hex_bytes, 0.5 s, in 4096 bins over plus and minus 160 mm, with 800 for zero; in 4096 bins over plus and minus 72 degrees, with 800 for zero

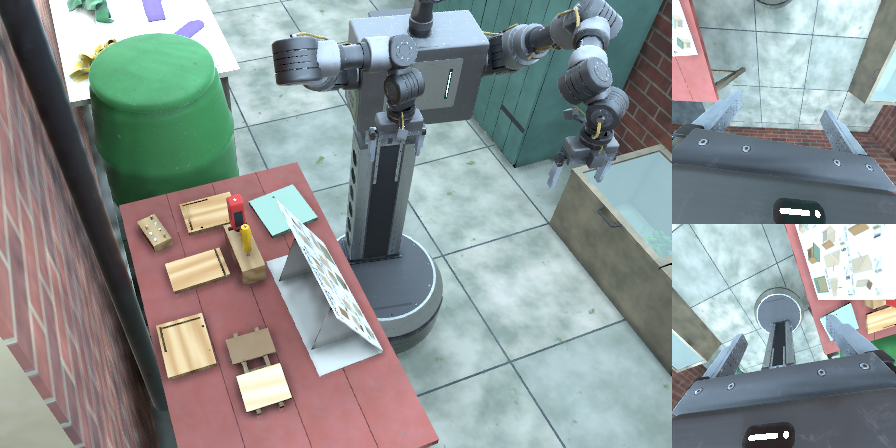R 192 1114 1219, 0 100 0, -98 0 -20, 110. L 603 1048 1072, 0 100 0, 98 0 20, 110. Base. Camera 1576, 3 75 66, 100 -4 0

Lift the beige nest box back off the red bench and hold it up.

8018047FE8008008000007FE7FC803800800800000CE1745612
